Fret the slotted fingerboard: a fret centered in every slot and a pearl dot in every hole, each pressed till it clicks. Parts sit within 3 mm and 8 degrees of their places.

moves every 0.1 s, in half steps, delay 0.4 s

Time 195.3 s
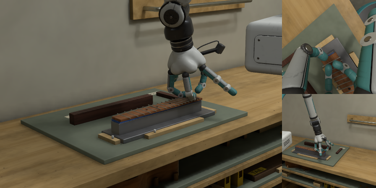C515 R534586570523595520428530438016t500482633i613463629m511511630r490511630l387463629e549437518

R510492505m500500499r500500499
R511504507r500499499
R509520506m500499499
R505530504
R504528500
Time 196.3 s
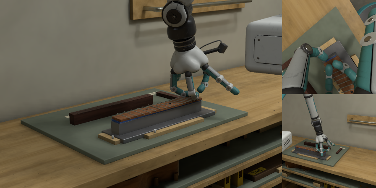C515 R536586572523595520427530438016t500482633i613463629m511511630r491512630l387463629e551437519

R510468505498496504500m500499500r500500499
R521464511491490508500m500499499
R532474518485484514500r500499499
R538490524480480517500
R538498528478478518500
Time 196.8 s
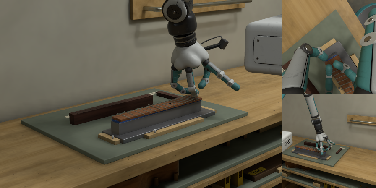C515 R537582572523595519427530438021t500482633i613463629m510516633r489515634l387463629e552435517

R536502527479478520500
R530502522484482517500
R523500514488486512500
R513500506493490507500
hold
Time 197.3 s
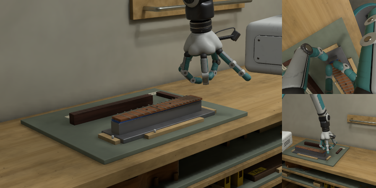C515 R544577577509599508435512425020t500482633i613463629m510515632r489515633l387463629e563431520

R501498497
hold
hold
hold
hold
